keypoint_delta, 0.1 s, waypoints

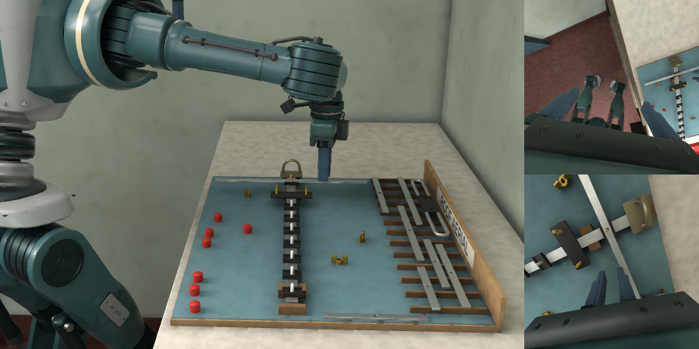R 129 498 1370, 0 100 0, 23 0 97, 20. L -226 227 1535, 0 100 0, 82 0 -57, 110. Base. Camera 564, 0 34 94, 100 0 0

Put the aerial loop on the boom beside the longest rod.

R574493427486500516514500483 L500500500 B500500500
